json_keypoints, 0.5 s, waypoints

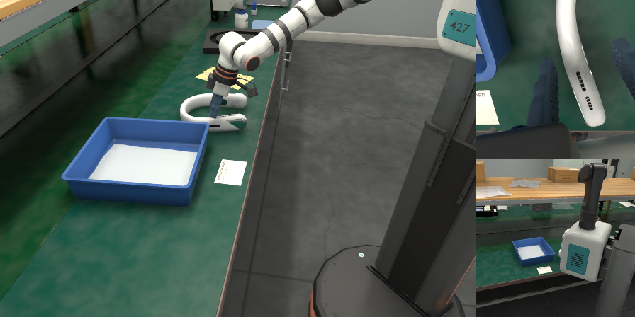R 329 -542 75, 26 -17 -95, -55 -83 0, 52. Camera 810 281 640, -45 -65 -61, -82 57 0
{"arm": {"points": [297.7, -522.3, 189.0, 348.5, -512.3, 74.9, 308.5, -572.2, 74.5]}}

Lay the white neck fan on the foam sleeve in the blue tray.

{"arm": {"points": [276.6, -512.4, 146.0, 326.0, -503.5, 31.7, 288.2, -561.3, 31.7]}}
